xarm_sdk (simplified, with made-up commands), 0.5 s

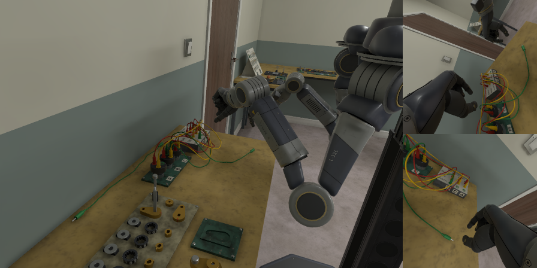R 372 -208 923, 2 0 -100, 96 -28 2, 9, tips 15 30 124, 15 64 125, 7 44 74, -10 41 66, -22 39 59. L 478 62 1033, 56 -19 -80, -15 94 -32, 8, tips 15 -30 124, 15 -63 125, 7 -44 74, -10 -40 66, -22 -39 59. Base. Camera 267 877 1333, 28 -87 -40, -94 -33 6
right.set_servo_cartesian([372.0, -207.9, 923.1, 179.0, -0.2, 73.5])
right.set_gripper_position(80)
right.move_thumb(14.7, 29.7, 124.1)
right.move_index(15.2, 64.0, 125.4)
right.move_middle(6.6, 43.6, 74.0)
right.move_ring(-10.0, 40.5, 66.0)
right.move_little(-21.6, 38.7, 59.1)
left.set_servo_cartesian([477.9, 61.8, 1033.5, -158.3, 30.0, -159.9])
left.set_gripper_position(74)
left.move_thumb(14.7, -30.1, 124.5)
left.move_index(15.3, -63.3, 125.1)
left.move_middle(6.7, -43.6, 74.4)
left.move_ring(-9.9, -40.2, 66.1)
left.move_little(-21.5, -38.9, 59.3)
base.move(0.0, 0.0, 0.0)

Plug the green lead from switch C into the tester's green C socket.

right.set_servo_cartesian([372.9, -201.3, 867.1, 179.1, -0.2, 74.0])
right.move_thumb(14.6, 29.9, 124.4)
right.move_index(15.1, 63.9, 125.8)
right.move_middle(6.6, 43.6, 73.7)
right.move_ring(-10.1, 39.8, 65.5)
right.move_little(-20.7, 39.0, 58.3)
left.set_servo_cartesian([477.8, 61.6, 1033.7, -158.3, 30.1, -159.9])
left.set_gripper_position(75)
left.move_index(15.2, -63.2, 125.0)
left.move_middle(6.6, -43.6, 74.6)
left.move_ring(-10.0, -40.1, 65.6)
left.move_little(-20.6, -38.9, 58.7)
base.move(0.1, 0.2, 0.0)
